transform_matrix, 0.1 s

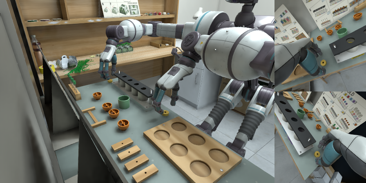R 570 -507 48, 0 0 -100, 91 41 0, 44, tips 22 26 153, 33 90 154, 9 90 154. L 567 -59 49, 0 0 -100, -100 -1 0, 59, tips 21 -18 153, 33 -97 155, 9 -98 154. Camera 1020 336 408, -55 -71 -45, -79 62 -2
right matrix: -0.414 0.910 0.002 0.570 0.910 0.414 -0.002 -0.507 -0.003 0.001 -1.000 0.048; gripper: 0.044; thumb: 0.022 0.026 0.153; index: 0.033 0.090 0.154; middle: 0.009 0.090 0.154
left matrix: 0.006 -1.000 0.004 0.567 -1.000 -0.006 -0.002 -0.059 0.002 -0.004 -1.000 0.049; gripper: 0.059; thumb: 0.021 -0.018 0.153; index: 0.033 -0.097 0.155; middle: 0.009 -0.098 0.154

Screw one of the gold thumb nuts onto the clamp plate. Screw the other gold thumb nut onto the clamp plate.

right matrix: -0.413 0.911 0.003 0.573 0.911 0.413 -0.002 -0.506 -0.003 0.001 -1.000 0.032; gripper: 0.037; thumb: 0.022 0.029 0.153; index: 0.033 0.086 0.154; middle: 0.009 0.086 0.154
left matrix: 0.010 -1.000 0.004 0.570 -1.000 -0.010 -0.002 -0.060 0.002 -0.004 -1.000 0.032; gripper: 0.051; thumb: 0.021 -0.023 0.153; index: 0.033 -0.092 0.155; middle: 0.009 -0.093 0.154
